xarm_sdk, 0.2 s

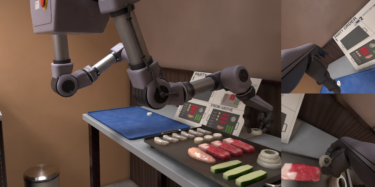R 575 -309 960, 0 0 -100, 93 -38 0, 36, tips 15 21 124, 23 72 126, 5 71 125, -12 42 58, -28 40 53. L 514 237 1088, 39 28 -88, -86 -23 -45, 96, tips 15 12 123, 26 -105 124, 5 -106 125, -16 -106 122, -40 -102 103. Base. Camera -313 -881 1261, 55 82 -17, 83 -55 0
right.set_servo_cartesian([575.5, -309.3, 960.1, -179.9, 0.3, 67.7])
right.set_gripper_position(315)
right.move_thumb(15.0, 20.6, 124.3)
right.move_index(22.7, 71.6, 125.5)
right.move_middle(5.0, 70.7, 125.0)
right.move_ring(-11.7, 42.4, 57.7)
right.move_little(-27.6, 39.6, 52.6)
left.set_servo_cartesian([513.5, 236.9, 1088.0, -152.7, 8.7, -70.7])
left.set_gripper_position(850)
left.move_thumb(15.0, 12.0, 123.1)
left.move_index(25.9, -105.4, 124.4)
left.move_middle(5.0, -106.2, 125.3)
left.move_ring(-16.1, -106.3, 121.7)
left.move_little(-39.7, -102.0, 103.2)
base.move(0.0, 0.0, 0.0)

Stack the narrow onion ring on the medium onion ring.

right.set_servo_cartesian([565.8, -325.5, 973.5, -180.0, 0.0, 74.7])
right.set_gripper_position(182)
right.move_thumb(15.4, 26.9, 123.3)
right.move_index(22.7, 68.0, 125.0)
right.move_middle(5.0, 67.2, 124.0)
right.move_ring(-11.6, 42.4, 57.6)
right.move_little(-27.3, 39.3, 53.0)
left.set_servo_cartesian([513.5, 236.4, 1087.9, -152.7, 8.7, -70.7])
base.move(0.0, -0.1, 0.0)
